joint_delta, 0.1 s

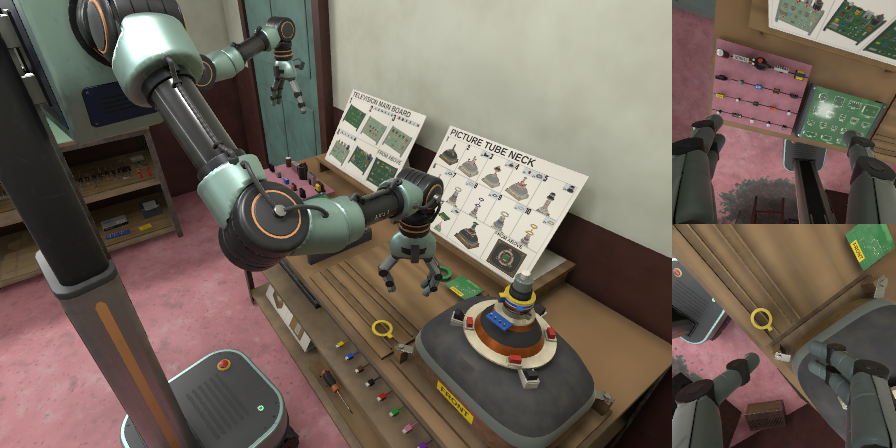R joints -8 47 90 47 -82 47, 382 -496 178, 0 0 -100, 68 -73 0, 53, tips 0 -36 145, 12 34 147, -12 35 146. L joints 53 0 55 0 -108 90, 656 237 360, 0 0 -100, 0 -100 0, 126, tips 0 75 145, 12 -74 147, -12 -74 147. Torso joints 849. Base. Camera -139 -849 760, 56 61 -56, 72 -69 -4

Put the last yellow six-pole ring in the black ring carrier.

R491423479424530374501t500501500i500500500m500500500 B500500500
